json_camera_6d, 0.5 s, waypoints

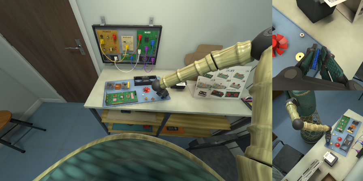R 269 37 834, 50 31 81, 54 62 -57, 14. Camera 680, 0 -67 -74
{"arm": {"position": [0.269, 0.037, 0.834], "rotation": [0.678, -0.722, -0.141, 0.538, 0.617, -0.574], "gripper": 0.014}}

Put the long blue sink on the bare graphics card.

{"arm": {"position": [0.262, 0.017, 0.813], "rotation": [0.677, -0.722, -0.141, 0.538, 0.617, -0.574], "gripper": 0.011}}
